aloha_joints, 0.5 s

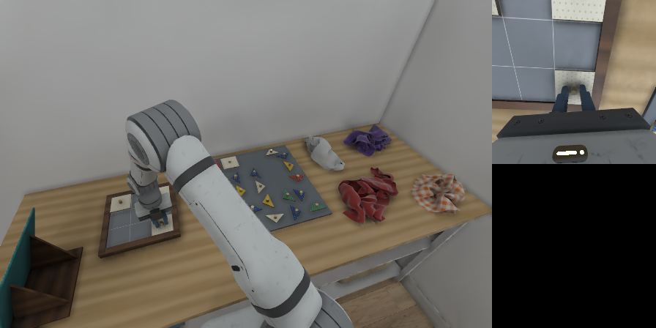R joints -30 49 97 0 34 21, 549 283 837, 0 0 -100, 15 -99 0, 22. Torso joints 541. Base. Camera 3 126 1577, 70 -21 -68, -29 -96 0
[-0.525, 0.851, 1.697, -0.001, 0.590, 0.375, 0.20, 0.541, 0.000, 0.000, 0.000]

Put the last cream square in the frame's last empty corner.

[-0.515, 0.801, 1.700, -0.001, 0.637, 0.364, 0.20, 0.541, 0.000, 0.000, 0.000]
